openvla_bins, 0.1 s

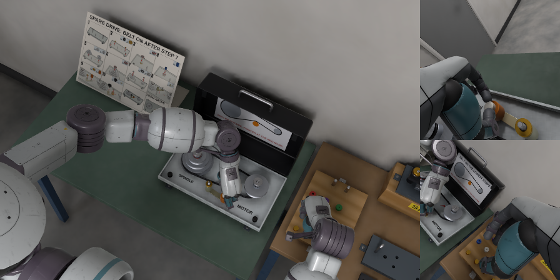R 281 244 1500, -5 49 87, 15 -86 49, 34, tips 21 30 153, 34 85 155, 9 85 154. L 58 195 1808, -5 49 87, -30 -84 46, 4, tips 24 -39 133, 28 -73 136, 9 -55 79. Base. Camera 2537, 5 -49 -87

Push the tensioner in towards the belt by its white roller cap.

128 128 128 128 128 128 74 128 128 128 128 128 128 128 128 128 130 123 131 129 122 118 0 128 128 128 128 128 128 128 128 128 128 128 128
